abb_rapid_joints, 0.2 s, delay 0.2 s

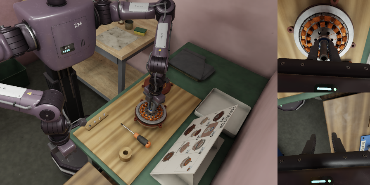R joints 114 54 -122 109 -74 9 53, 449 -270 173, 0 0 -100, 100 0 0, 39. L joints 104 40 -124 101 -64 6 54, 473 207 104, 0 0 -100, 100 -9 0, 23. Torso joints 815. Base. Camera 865 -371 924, -45 53 -72, 70 71 8
T_ROB_R: MoveAbsJ [113.8,54.2,-122.3,109.2,-73.8,8.8,52.5], vmax, fine, tool0;
T_ROB_R: g_MoveTo 39.0;
T_ROB_L: MoveAbsJ [103.6,40.0,-123.9,100.6,-63.7,5.8,53.9], vmax, fine, tool0;
T_ROB_L: g_MoveTo 23.5;
Set_torso [815.0];
Set_base [0.0,0.0,0.0];

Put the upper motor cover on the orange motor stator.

T_ROB_R: MoveAbsJ [114.3,54.8,-122.1,110.3,-74.2,8.6,53.0], vmax, fine, tool0;
T_ROB_L: MoveAbsJ [110.8,46.9,-121.1,107.6,-70.9,8.8,55.4], vmax, fine, tool0;
T_ROB_L: g_MoveTo 70.3;
Set_base [0.5,0.0,0.0];
